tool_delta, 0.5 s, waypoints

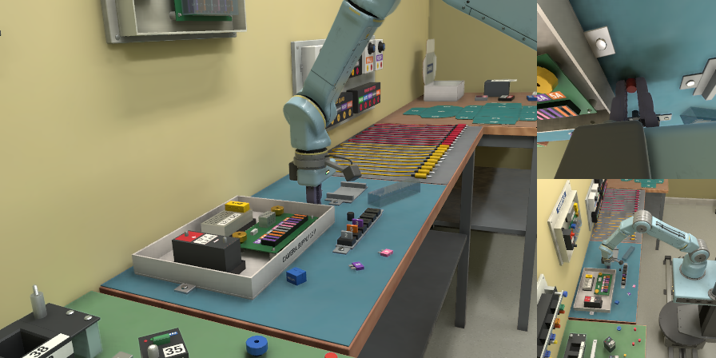R 70 331 943, 0 100 0, 47 0 88, 12. Base. Camera 342, -2 27 96, 100 6 0

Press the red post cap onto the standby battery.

R501499472500500500488
